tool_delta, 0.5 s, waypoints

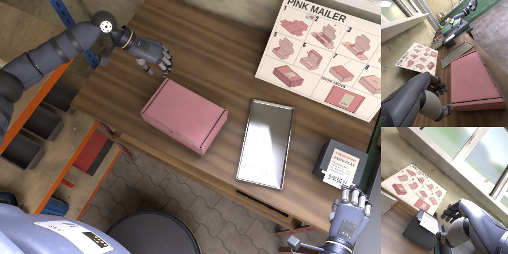R 367 858 130, 33 69 64, 32 -72 61, 31, tips 15 24 125, 21 70 126, 4 70 126, -12 70 121, -28 72 109. L -156 823 526, 11 99 -3, -97 11 20, 31, tips 15 -24 124, 21 -69 125, 4 -70 125, -12 -70 122, -28 -73 109. Base. Camera 981, -5 93 37, 100 6 0

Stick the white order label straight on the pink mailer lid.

R508488547463501500499t500500500i500500500l500500500 L500500500500500500499t500500501m500500500l500500500 B500500500
